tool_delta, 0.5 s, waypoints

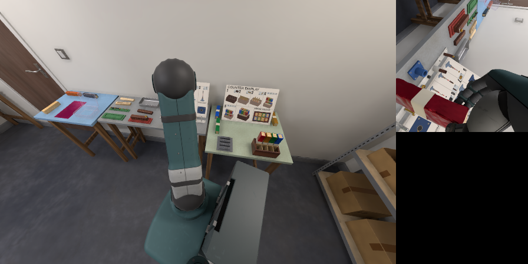R -74 616 638, 48 57 67, -83 6 55, 25, tips 15 27 124, 24 67 125, 7 67 125. Base. Head -64 50. Camera 855, 0 77 64, 100 0 0

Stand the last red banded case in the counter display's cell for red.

R500500500500500500485t501514496i498493498m500492497 B353486611
